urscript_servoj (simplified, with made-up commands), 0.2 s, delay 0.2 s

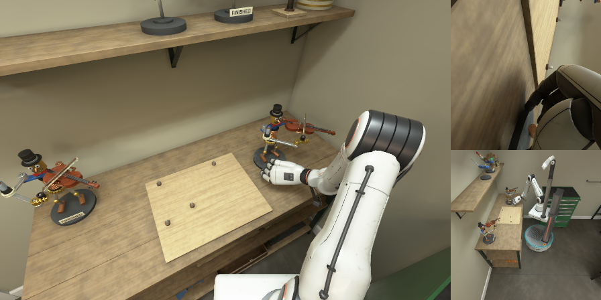R joints 29 44 112 72 70 120, 662 -83 17, 81 6 -58, -7 100 0, 51, tips 21 17 177, 21 116 178, 9 62 105, -14 57 94, -31 56 85. Torso joints 534. Base. Head 0 45. Camera 23 155 803, 71 0 -71, 0 -100 0
servoj([0.5078, 0.7759, 1.9583, 1.2496, 1.2189, 2.1020])
rq_move(160)
set_thumb([0.021, 0.017, 0.177])
set_index([0.021, 0.116, 0.178])
set_middle([0.009, 0.062, 0.105])
set_ring([-0.014, 0.057, 0.094])
set_little([-0.031, 0.056, 0.085])
set_torso([0.534])
set_base([0.000, 0.000, 0.0000])
set_head([-0.0010, 0.7866])

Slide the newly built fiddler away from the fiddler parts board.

servoj([0.4927, 0.7869, 1.9308, 1.2568, 1.2115, 2.1229])
rq_move(161)
set_index([0.022, 0.116, 0.178])
set_middle([0.008, 0.062, 0.105])
set_ring([-0.014, 0.057, 0.093])
set_little([-0.030, 0.056, 0.084])
